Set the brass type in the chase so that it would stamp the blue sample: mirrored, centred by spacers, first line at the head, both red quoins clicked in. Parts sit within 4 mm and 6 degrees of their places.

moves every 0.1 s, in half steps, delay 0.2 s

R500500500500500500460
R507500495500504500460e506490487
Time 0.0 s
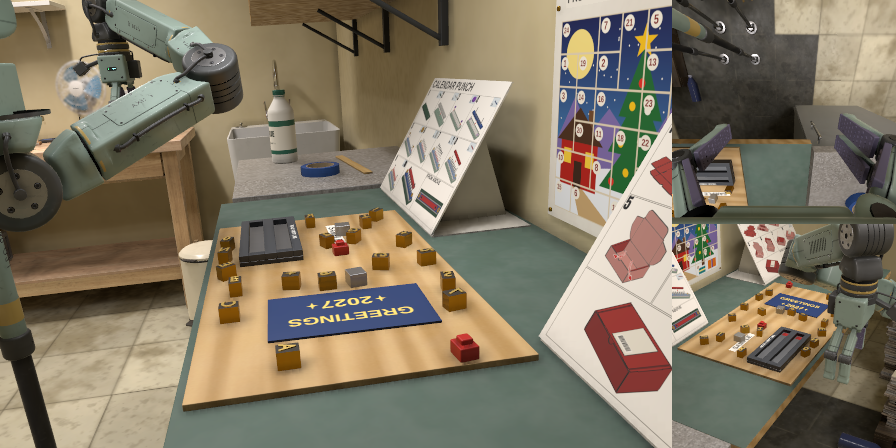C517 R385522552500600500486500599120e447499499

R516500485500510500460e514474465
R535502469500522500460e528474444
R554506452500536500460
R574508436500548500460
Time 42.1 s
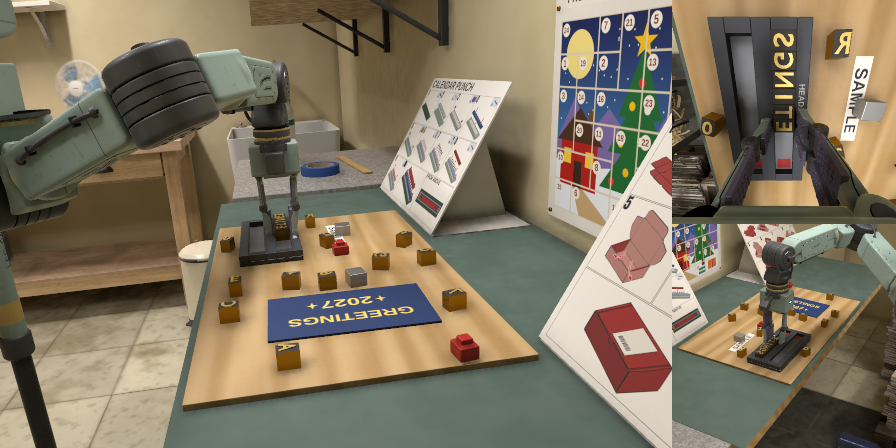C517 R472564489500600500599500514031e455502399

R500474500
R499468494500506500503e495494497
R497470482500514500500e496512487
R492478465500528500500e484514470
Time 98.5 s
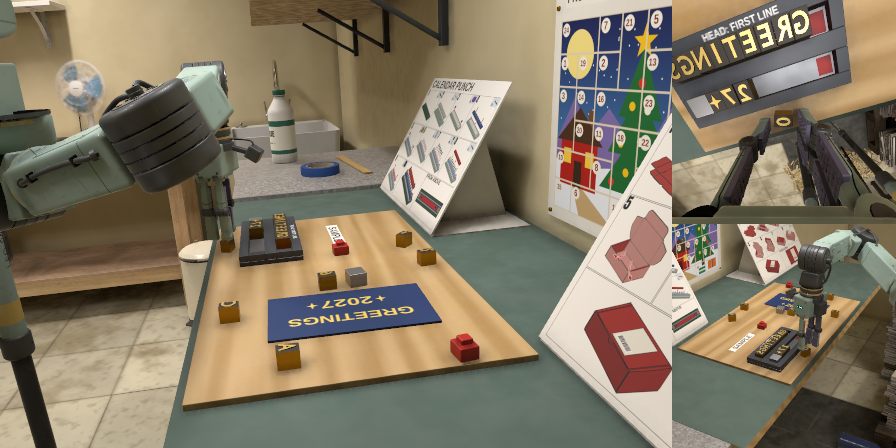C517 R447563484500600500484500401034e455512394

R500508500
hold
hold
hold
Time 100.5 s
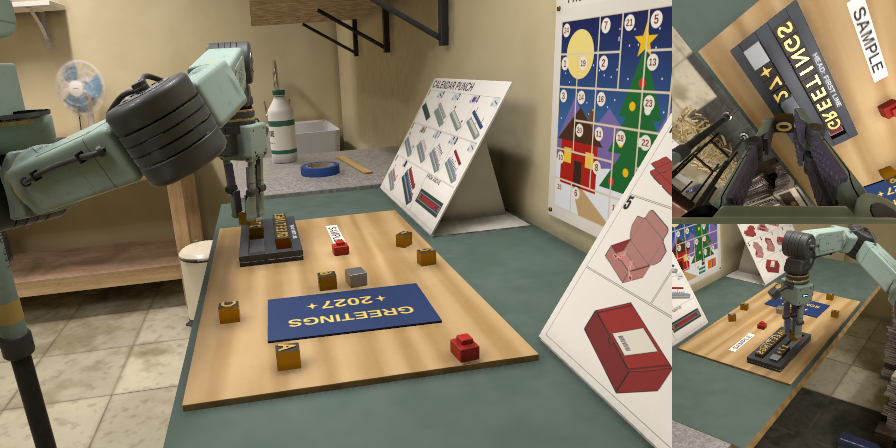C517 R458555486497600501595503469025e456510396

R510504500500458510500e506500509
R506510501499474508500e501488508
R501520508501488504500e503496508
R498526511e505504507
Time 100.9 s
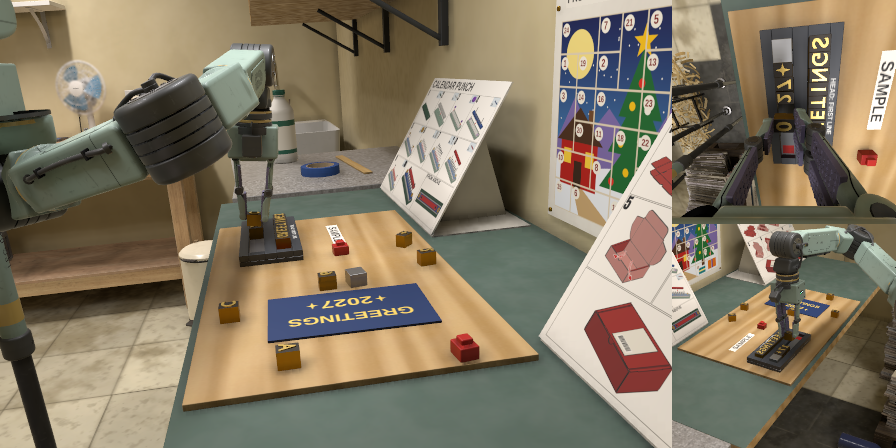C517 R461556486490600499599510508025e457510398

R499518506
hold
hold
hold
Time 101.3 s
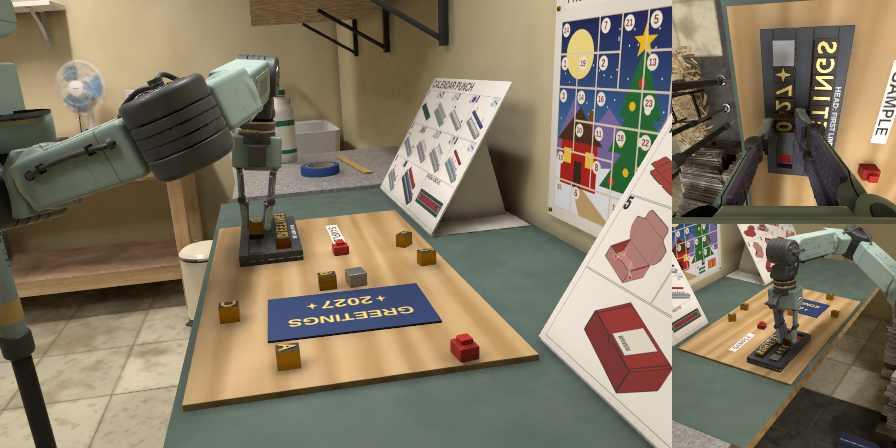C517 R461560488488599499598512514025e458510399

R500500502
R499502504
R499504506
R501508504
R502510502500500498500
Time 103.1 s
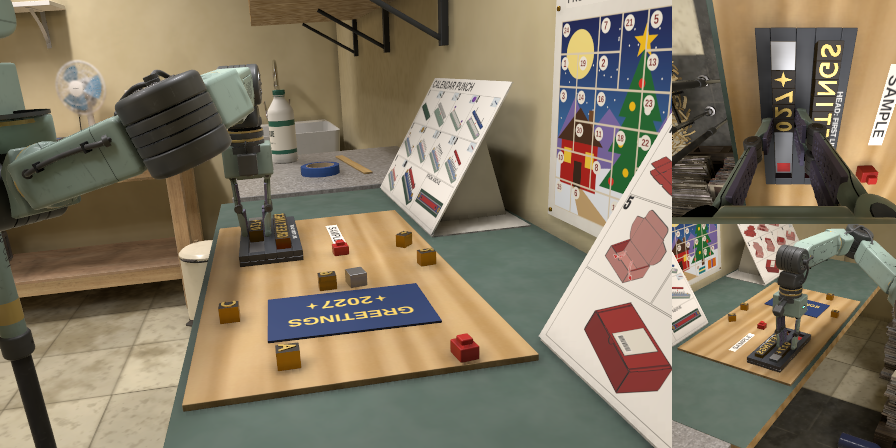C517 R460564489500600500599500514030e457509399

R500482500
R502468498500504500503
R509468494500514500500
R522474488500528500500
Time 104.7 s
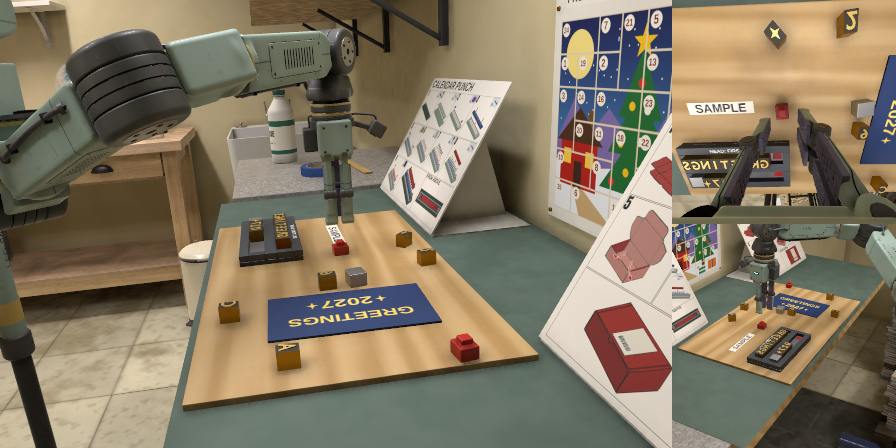C517 R500554468500600501501501400034e450499393

R584512456498604498500e516502521
R580510459498598498500
R565510468500580498500
R552514474500564498500
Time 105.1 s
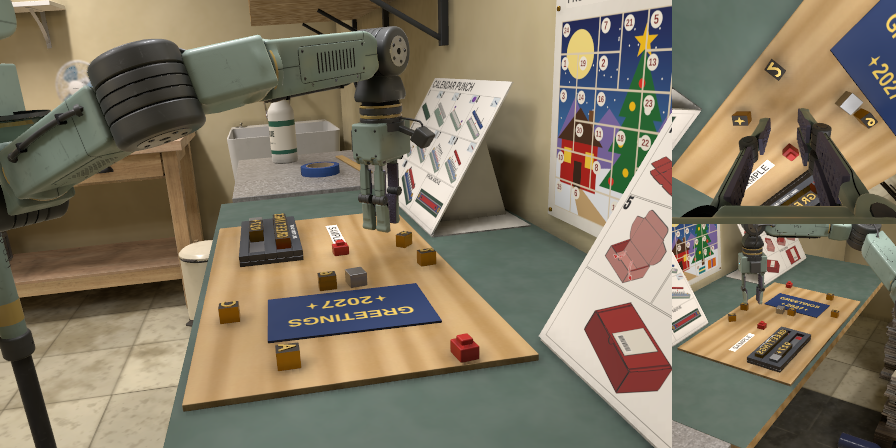C517 R519556458499600500430500428034e453502396

R534524484500542498500
R519528491500524498500
R508520497
R502506500500502500500
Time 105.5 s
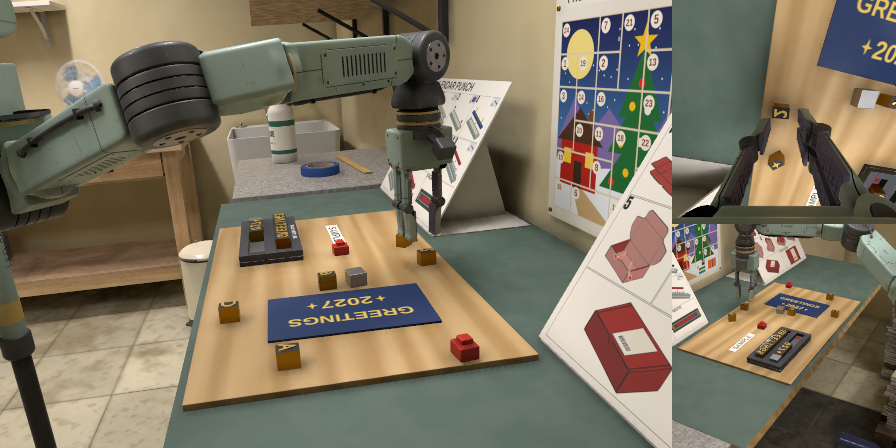C517 R530559452500600500405500469034e456503400

hold
hold
R500512502500502500500
R500522502500504500500
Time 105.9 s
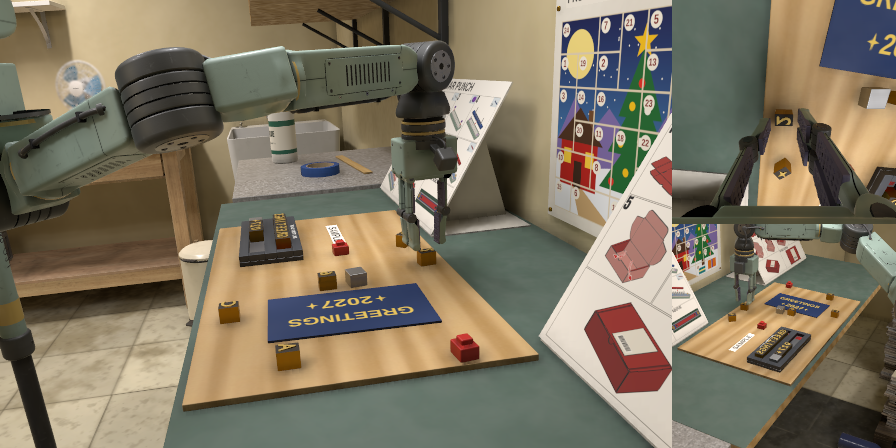C517 R531561452500600501404500474034e457504401

R500524502500504500500
R500518500500502500488
R500510500
hold
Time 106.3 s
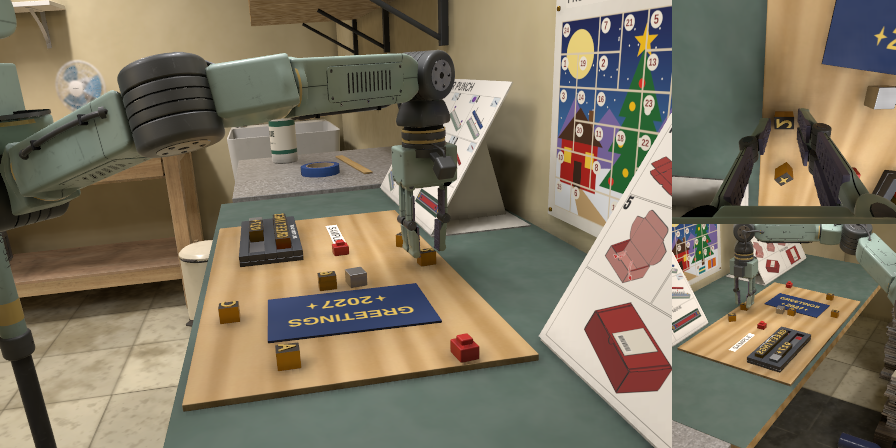C517 R531565452500600500403500476034e457505400

hold
hold
hold
R500496500500500500496
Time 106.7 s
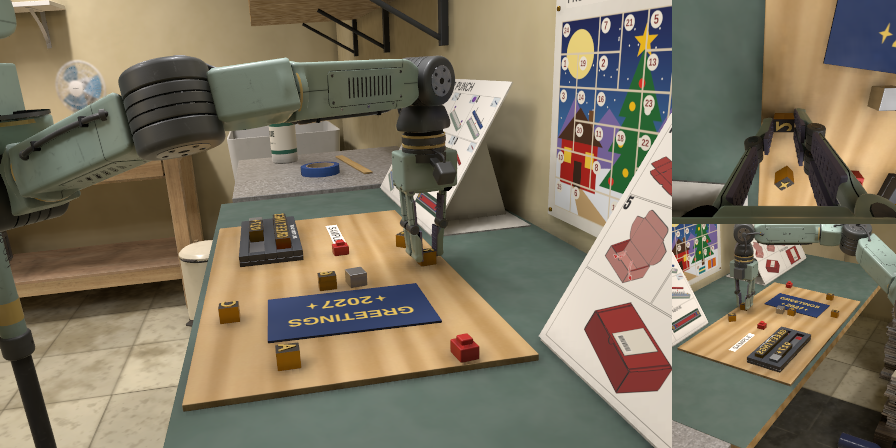C517 R531566452500600500403500476025e457506400

R500476500
R498456500500498498500
R491450504500488498500
R479456508500476500500
R464468517500456502500
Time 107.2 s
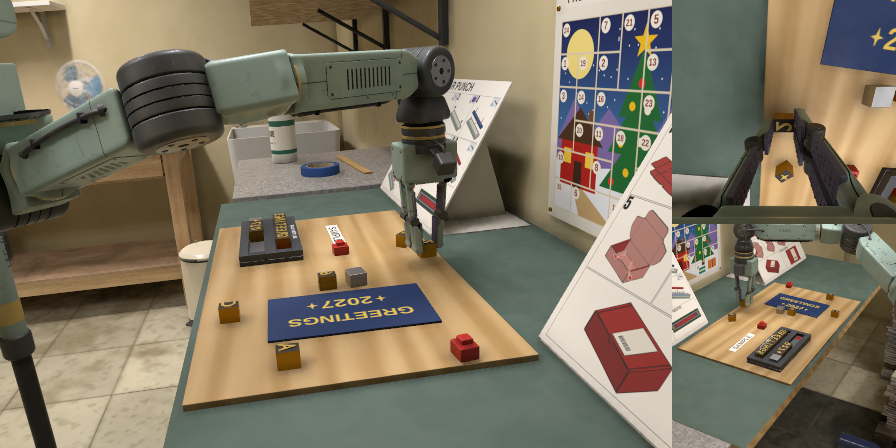C517 R531562452500600501403501475025e456503400

R449478523500436500500
R434486528500416500500
R423488532500402500500
R417492535500396502500
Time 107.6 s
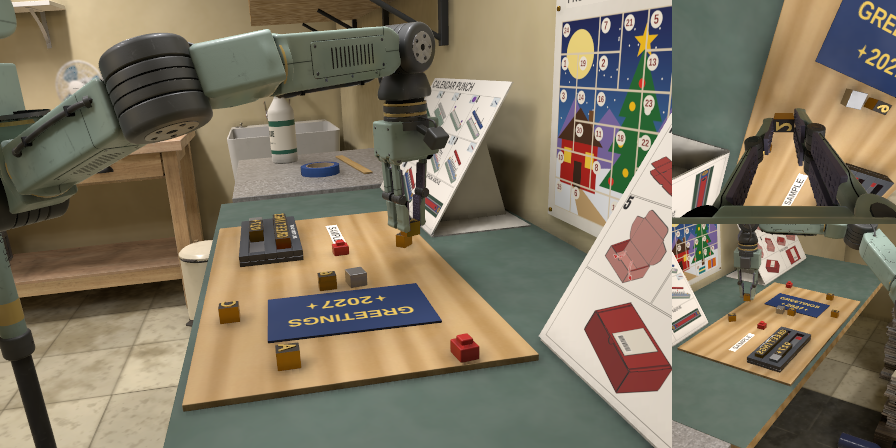C517 R524554455501600501416501446025e453500398

R419494535498398502500
R419496537500396502500e495520483
R419498537500394502500e499526484
R419500537500396500500e502526489
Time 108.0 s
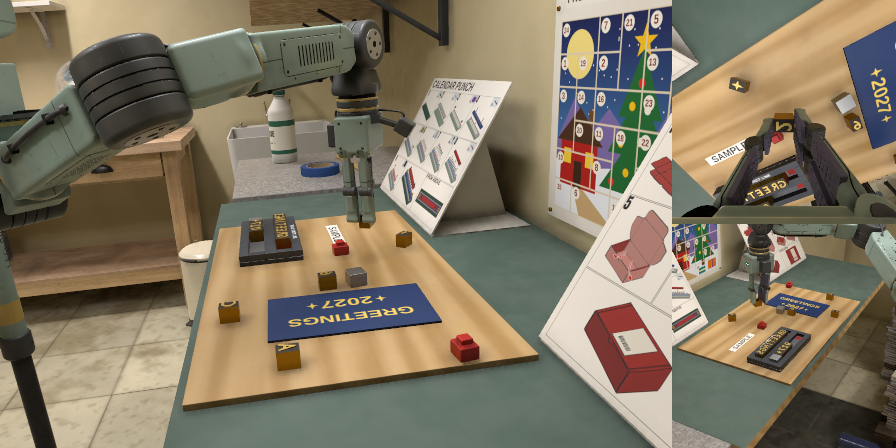C517 R509552462501600500466501406025e450500392

R417502537500396500500
R417504535500396502500
R419506535501396504500
R419508537501396506500e512512508
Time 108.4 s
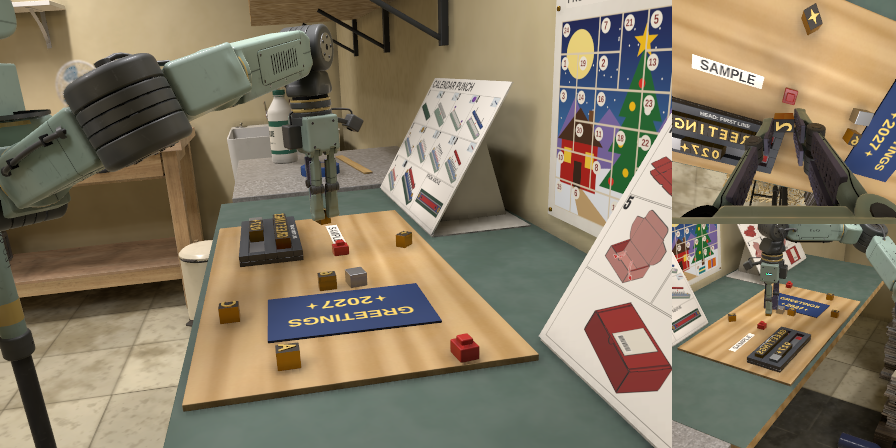C517 R489552470501600500551500414025e450506390

R419510537504398509500e513506514
R430510531502412512500e517512515
R447510524502432512500e515506518
R462510517500454512500e507486515
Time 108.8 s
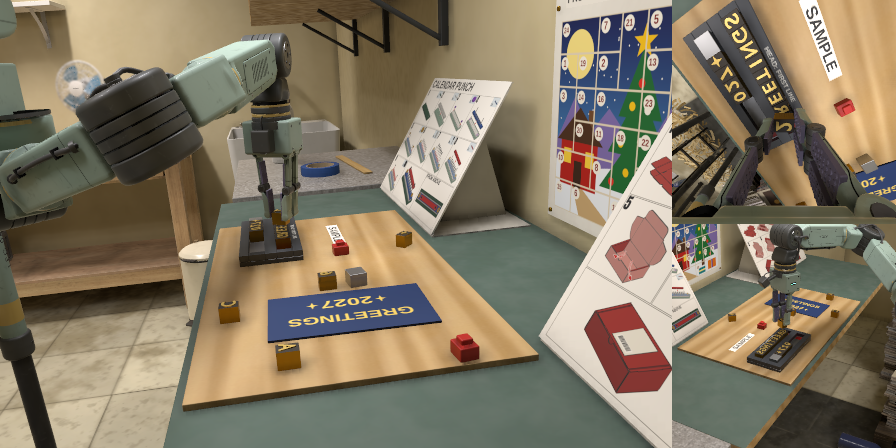C517 R471554478497600501597503475025e452509391

R477512510500474510500e504488511
R490520510501486506500
R496528513501496504500
R499520508
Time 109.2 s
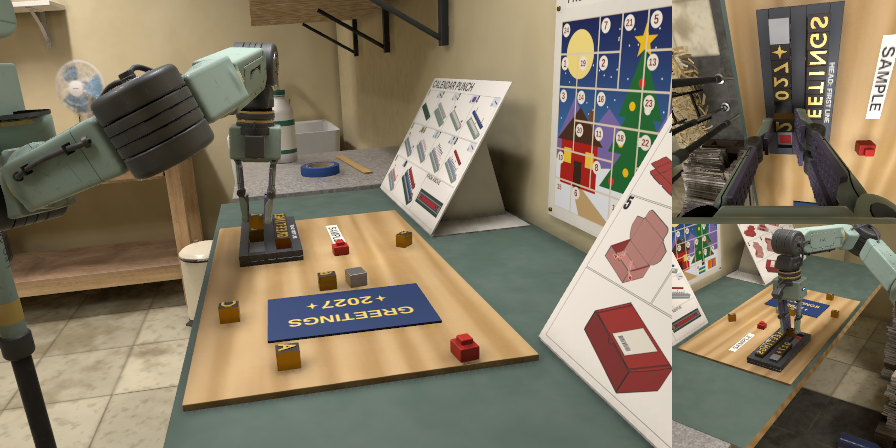C517 R462556482490599499599511512025e454508394

hold
R500500500
hold
hold
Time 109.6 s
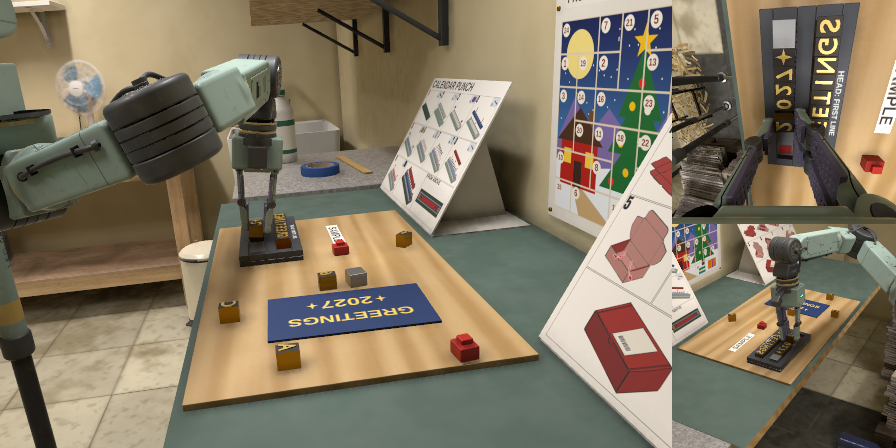C517 R462560483488599498598512514025e455510395

R500502502
R499504506
R499508506
R501510504500500498500
R500510500501500494500
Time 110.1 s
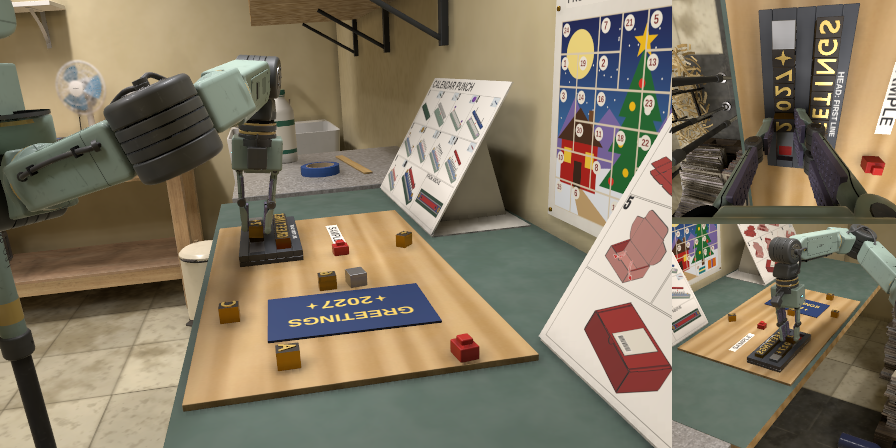C517 R461561484488599499598512514025e456510396

R498508500502500487500
R496508501503500483500
R496508501503500485500
R498506498501500492500
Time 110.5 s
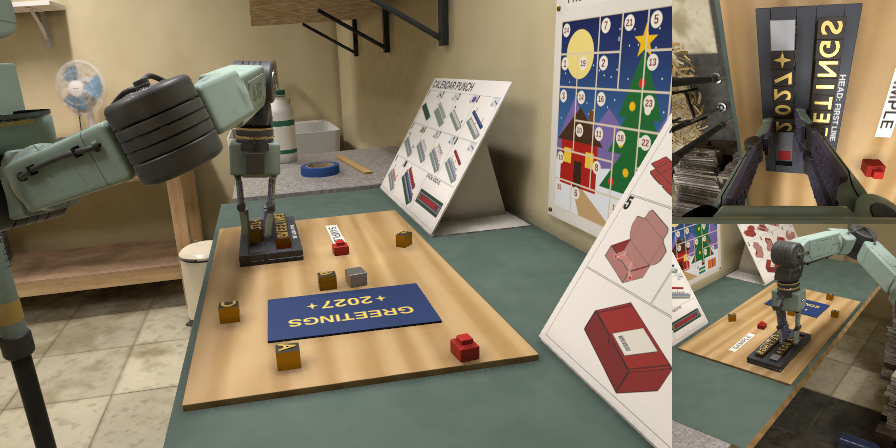C517 R461563484493600499599507514025e455510395

hold
R500500500500500500500
hold
R500500500500500500510
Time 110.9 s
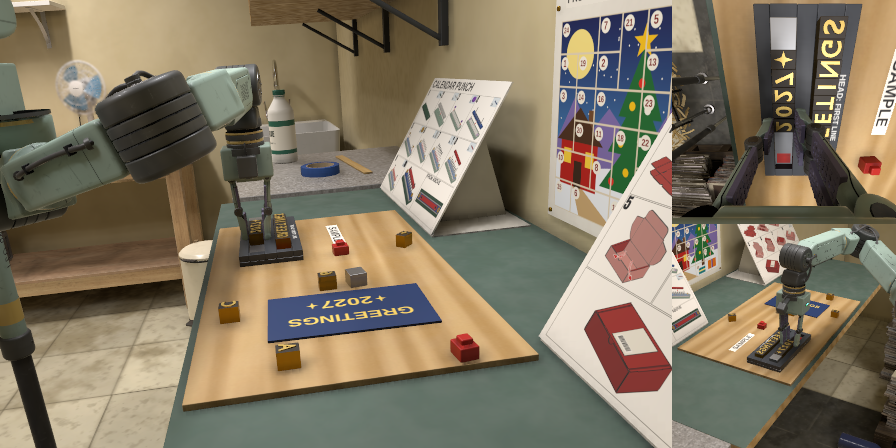C517 R461564484500600500599500514025e454509394

R500500500500500500506
hold
hold
R500496500
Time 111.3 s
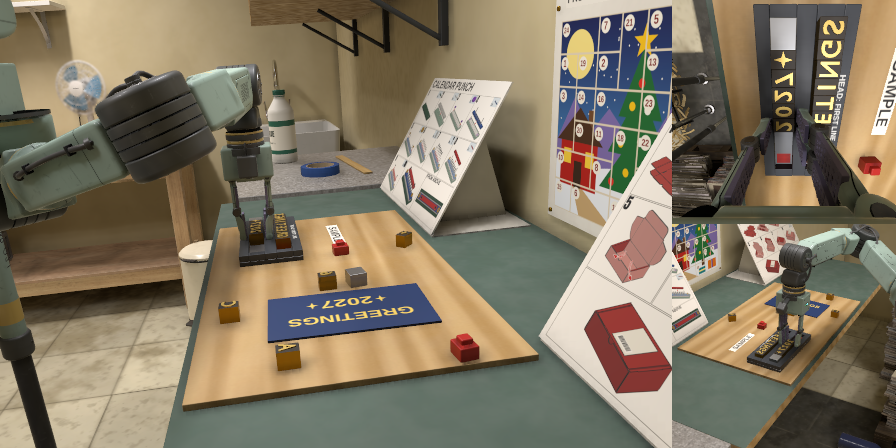C517 R461564484500600500599500514031e454509394

R500484500
R502470500500500500503
R512466498500496500500
R530472495500490500500
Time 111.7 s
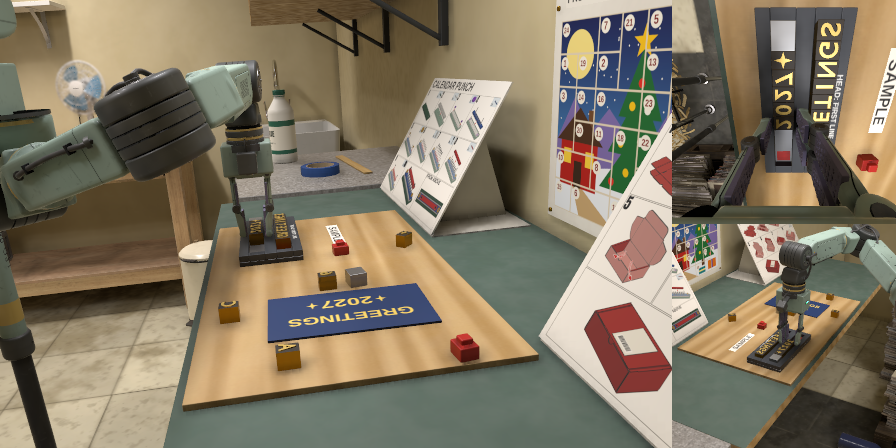C517 R461563484500600501599500514031e454509394

R555480490500482500500
R579486488500474500500
R603490483500466500500
R619492483500460498500
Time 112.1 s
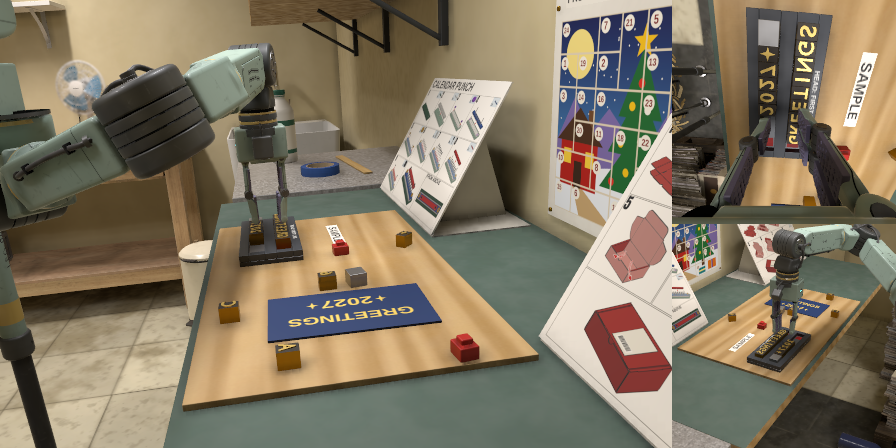C517 R469556483500600501597500524034e454508394

R623496482500458498500e513488524
R626500479500456498500e513484528
R626504479499456496500
R625510481500458498500
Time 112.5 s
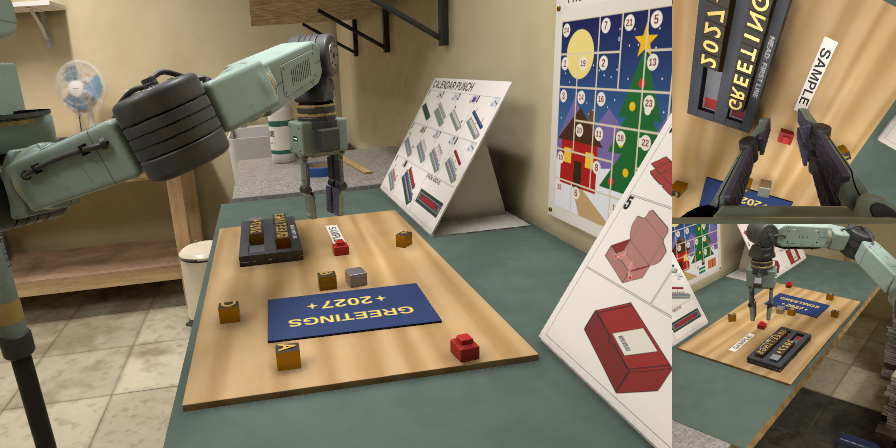C517 R495555479499600501586501551034e457510398

R607512485500464498500
R585514487499472496500
R555522492499482496500
R533528494499488496500
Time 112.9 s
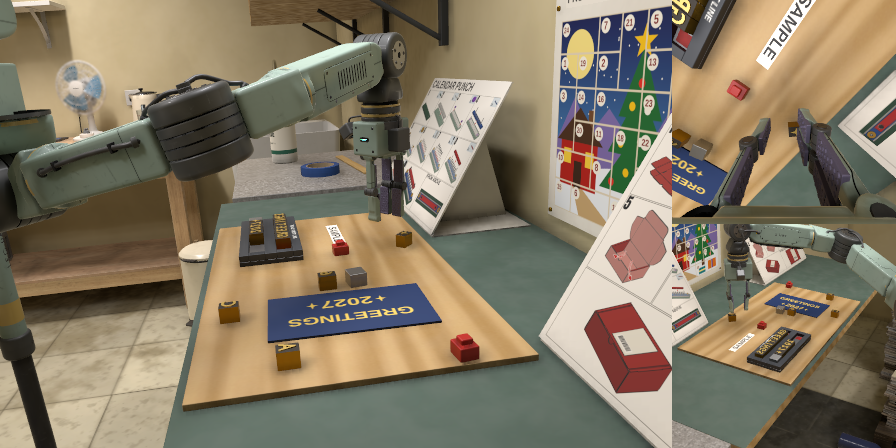C517 R519557476498600501568501574034e462512406

R516522499
hold
hold
hold
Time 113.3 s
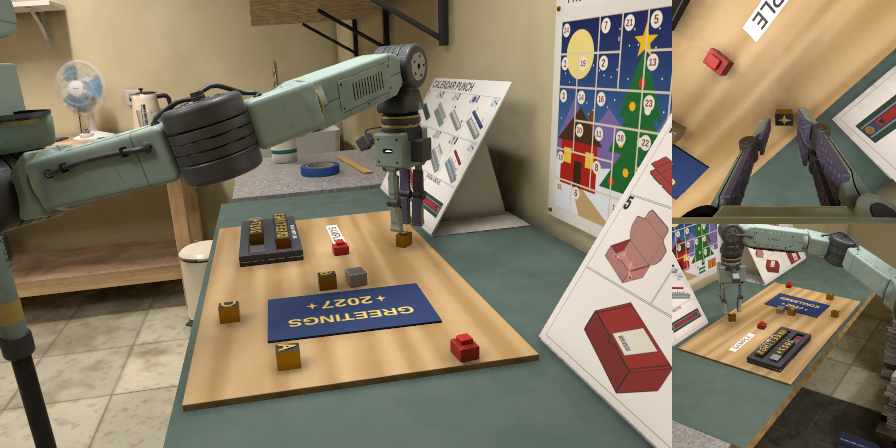C517 R526561475500600500562500579034e464515410

R500512500
R500524500500502500500
R502524500
R502518500500502500488
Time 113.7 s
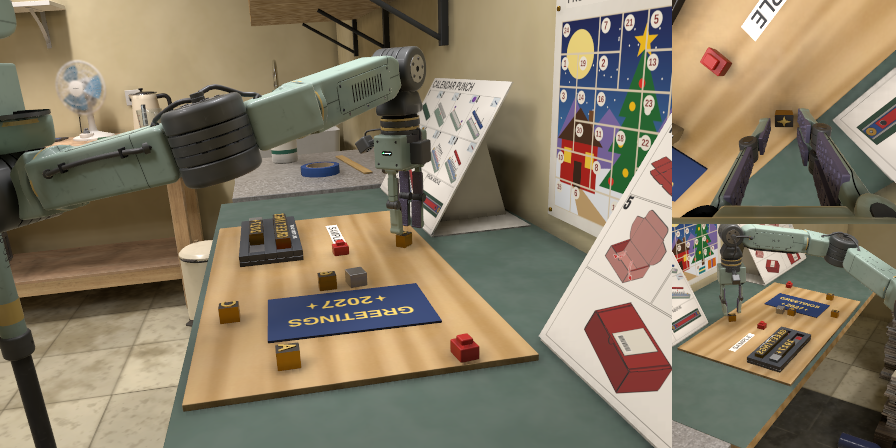C517 R526563475500600500562500579034e464515409

R500510502500500500500
hold
hold
R500496500
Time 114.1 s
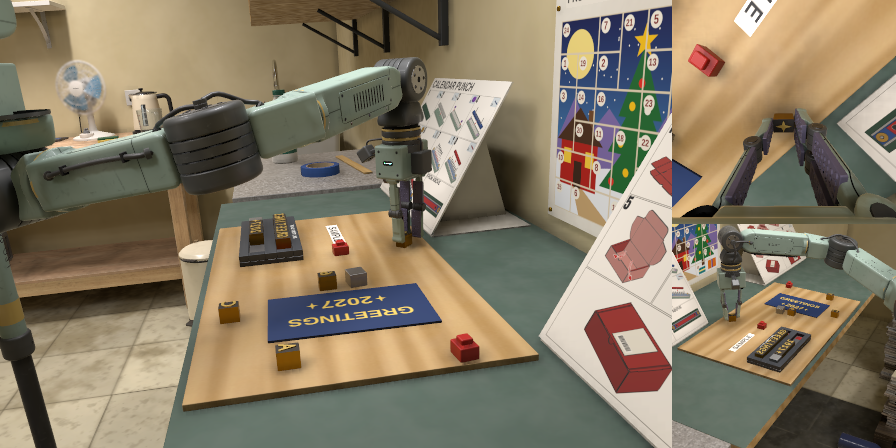C517 R526566475500600500563500578025e465517409

R500476500
R498454498500500500496
R486448501500504500500
R472456501500510500500
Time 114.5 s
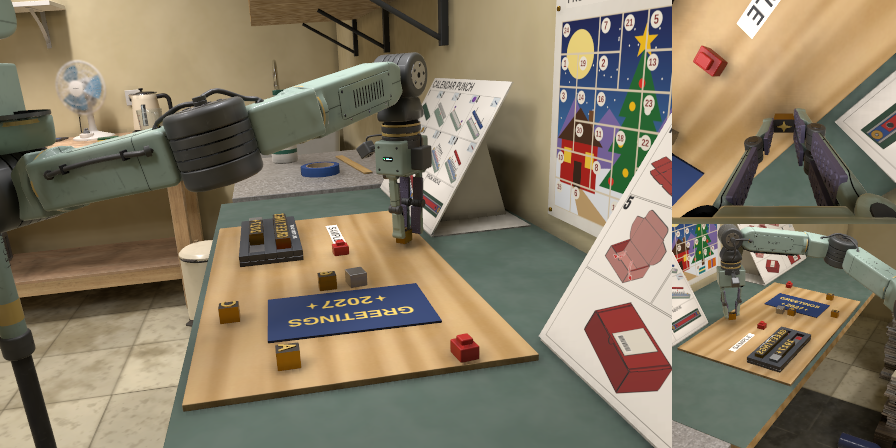C517 R526563475500600500562500578025e465516409

R447468501500518500500
R423478504500526502500
R399484506500536502500
R383490507500540502500
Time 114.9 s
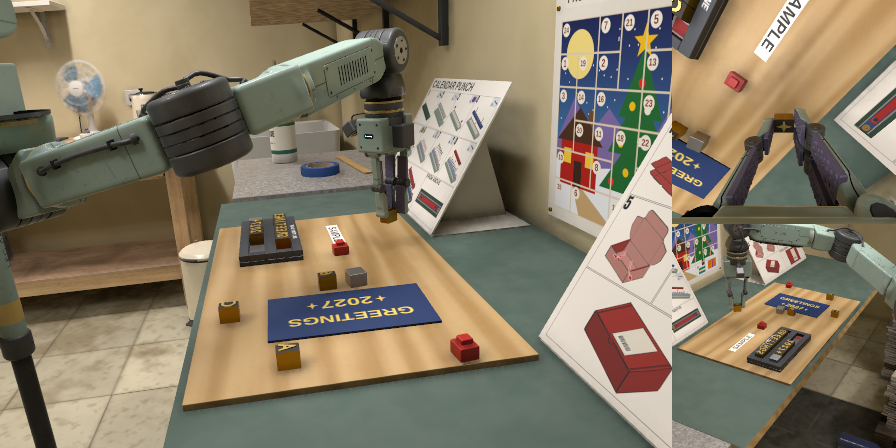C517 R517555475501600500570499571025e462511407

R379496506500542502500
R375500506501542504500
R377504506499542506500
R377508506498542511500
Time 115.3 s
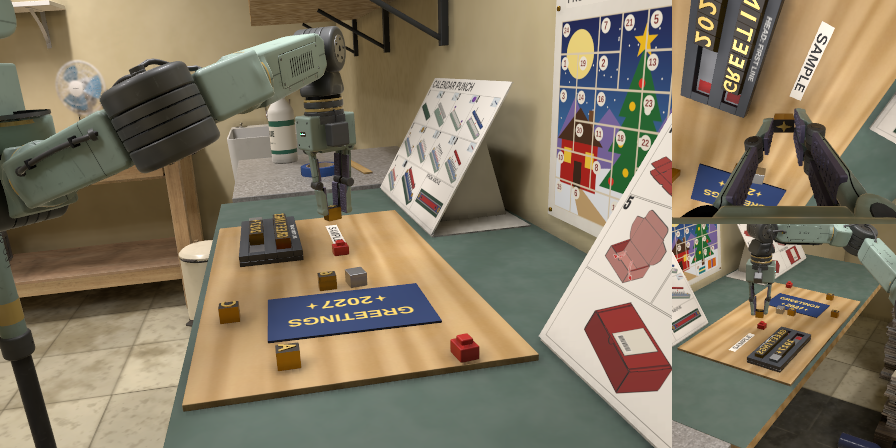C517 R493553476501600500588499548025e455507396

R397510504498536513500
R417510503499528514500
R445510502499518514500
R466512504498512513500
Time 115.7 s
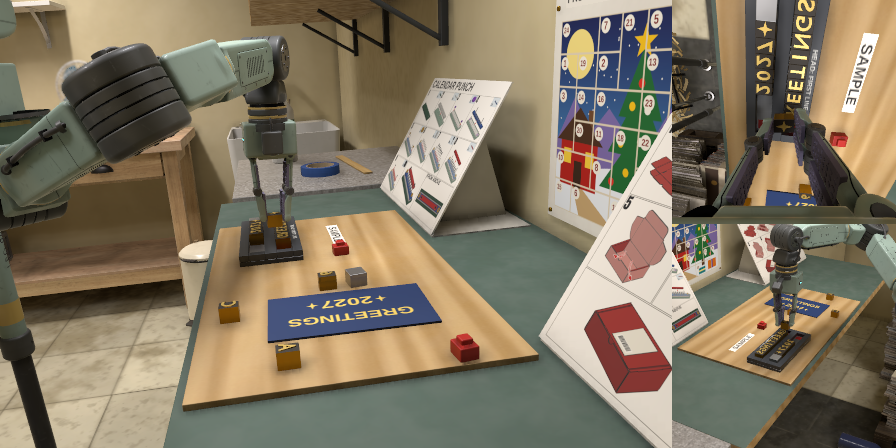C517 R471554477496600499597504524025e449503391

R485522509
R494530511
R497520509
hold
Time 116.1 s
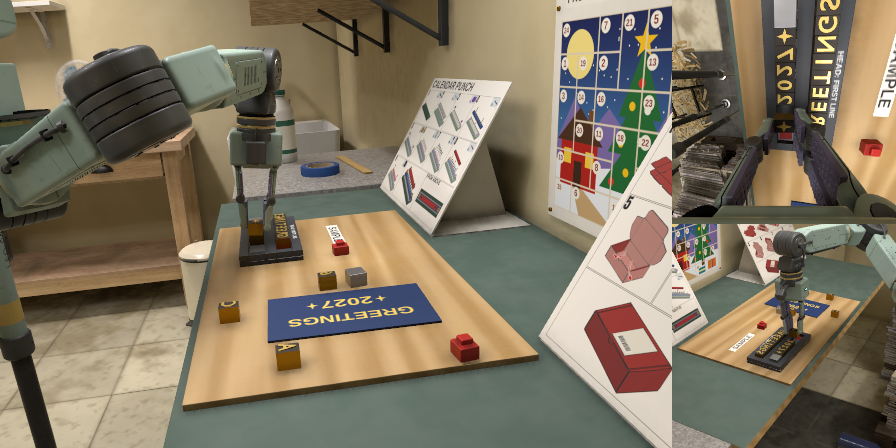C517 R462558478488599499598512514025e449503391

R500500500
hold
hold
R501502504
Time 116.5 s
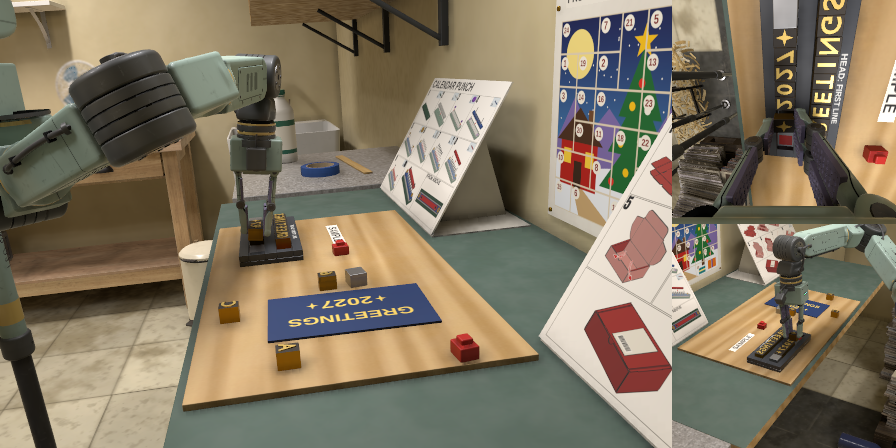C517 R462560479488599499598512514025e450504391

R501504508500502500500
R501506508
R501508504
R498510500501500494500
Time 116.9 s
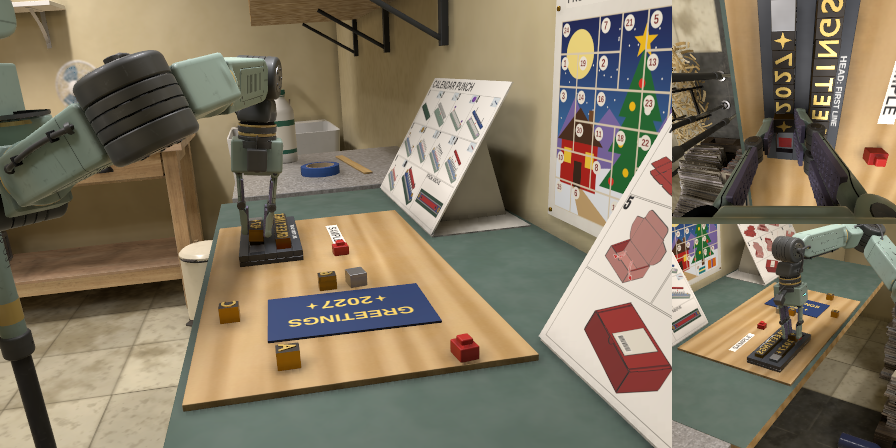C517 R462561480488599499598512514025e451504392

R496510499502500487500
R496510499501500484500
R496508501501500486500
R498504500503500491500
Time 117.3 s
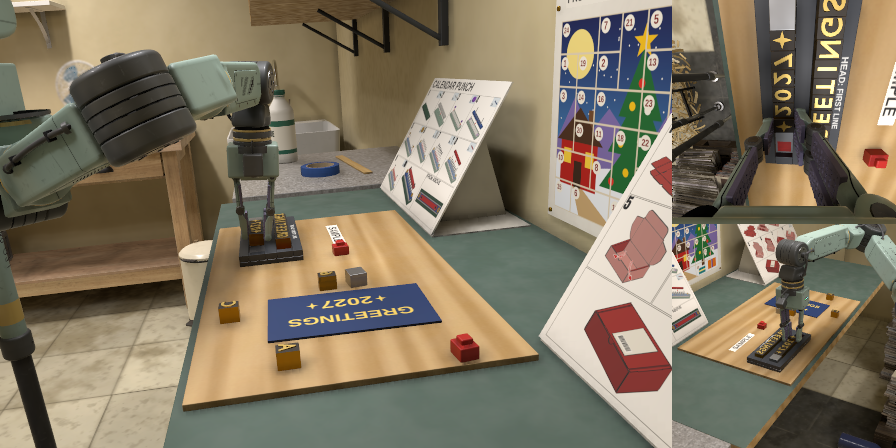C517 R462563480495600500599505513025e450504391

hold
hold
hold
R500500500500500500510
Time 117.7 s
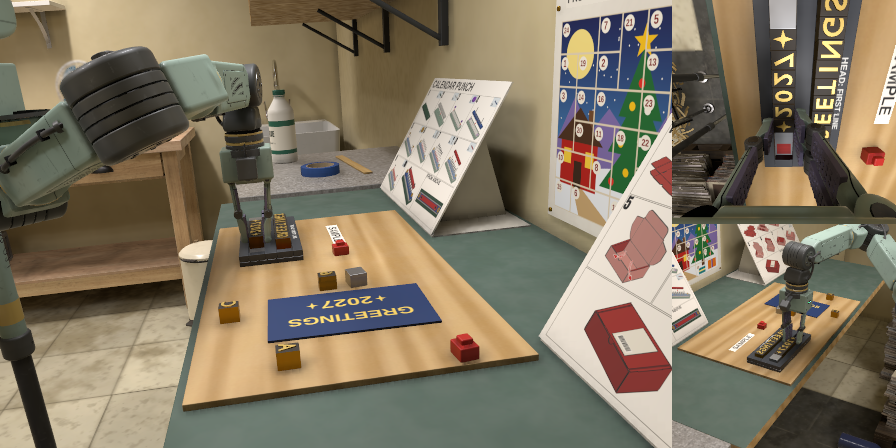C517 R461564480500600501599500514025e449503390

R500500500500500500506
hold
hold
R500492500
R500476500
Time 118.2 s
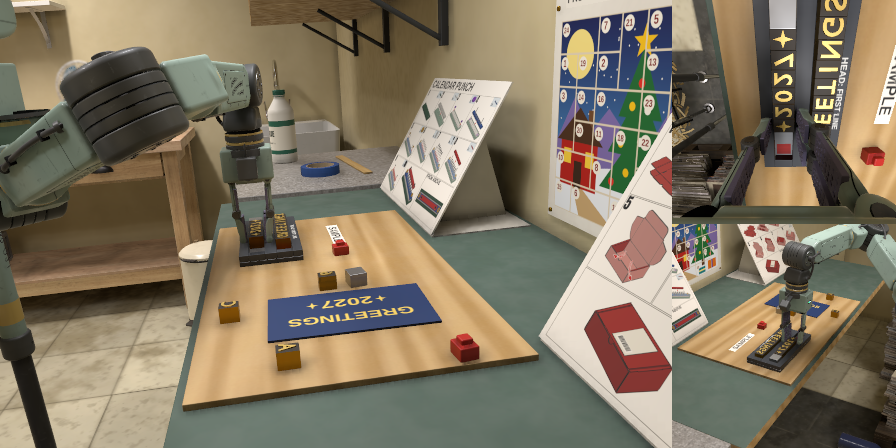C517 R461564480500600501599500514031e449503390

R505468493498500500504
R514470485
R525476471500498500500
R542484454500496500500
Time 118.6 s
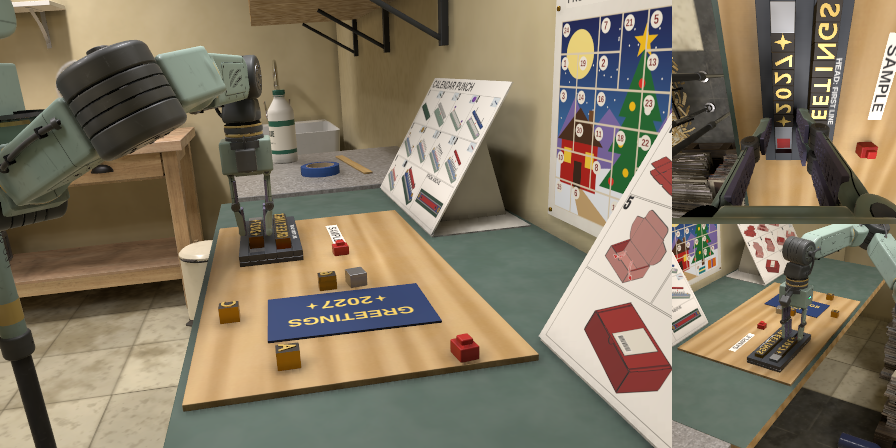C517 R462560479500600500599500514033e448502390

R561488434500494500500
R575492419500492500500
R578494413500492500495
R583498410500492498500
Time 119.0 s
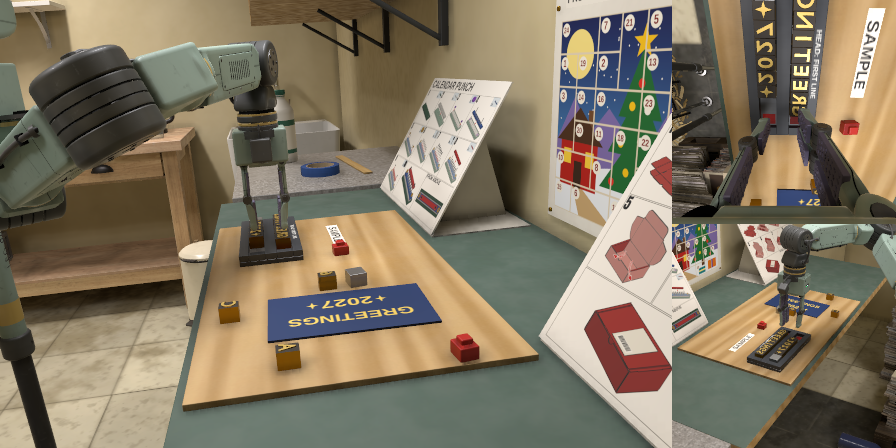C517 R471556470500600500599500516035e444504384

R582502412500492498500
R582508412498492500500
R574510417498494498500
R561512432498494498500
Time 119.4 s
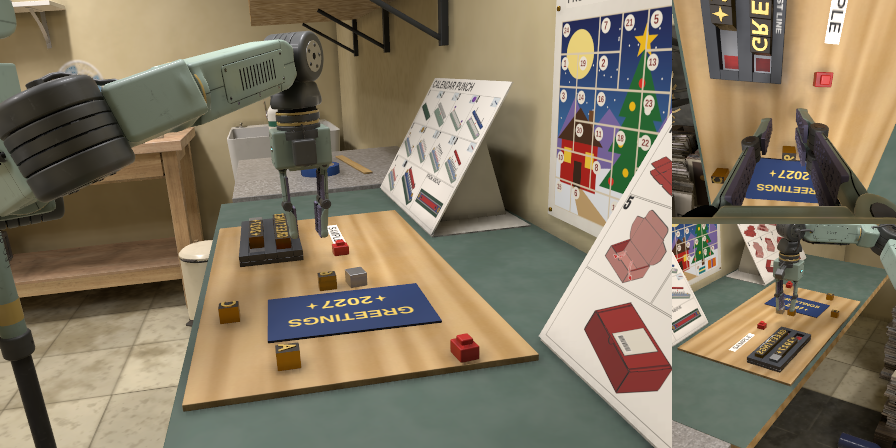C517 R488555451500600501597500522030e438510377

R544518451
R530528472500498498500
R518528485
hold
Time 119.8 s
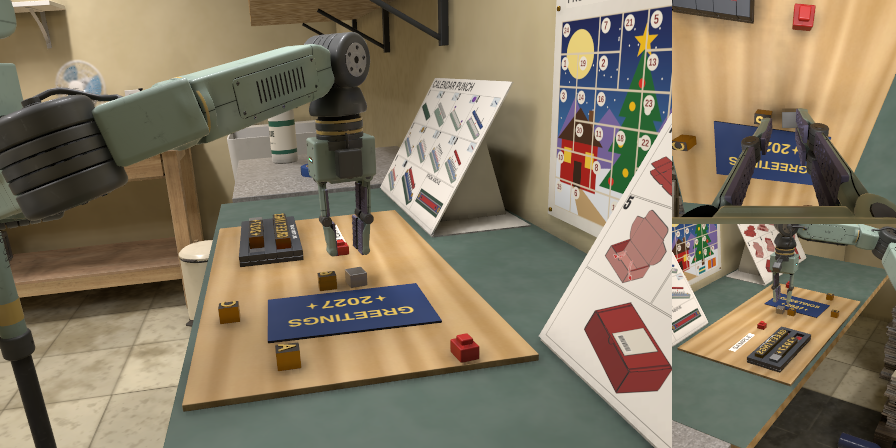C517 R502558436499600501596500526030e437513375

hold
hold
hold
R500512500500498500500
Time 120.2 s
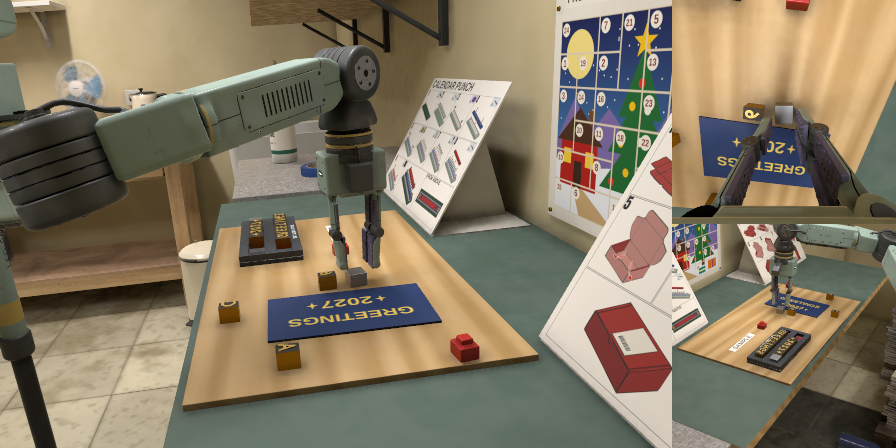C517 R504561434500600501596500527030e437515374

R500524502500496500500
R500524502
R500518500500500500492
hold
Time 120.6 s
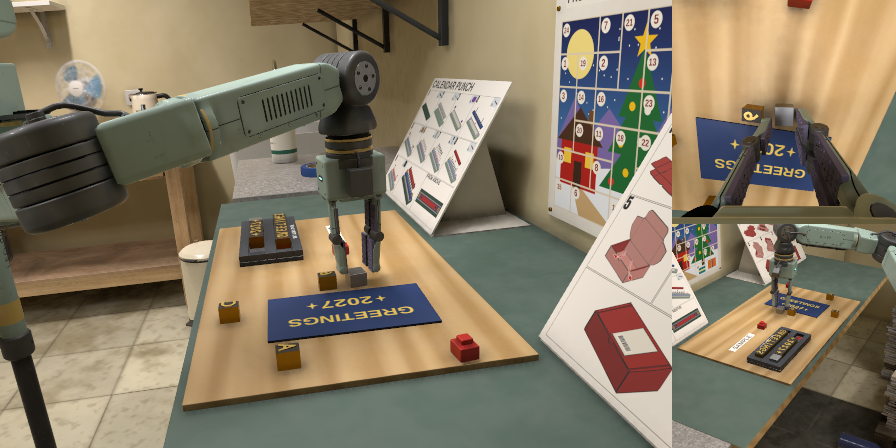C517 R504564434500600501596500528030e437516374

R500502500
hold
hold
hold
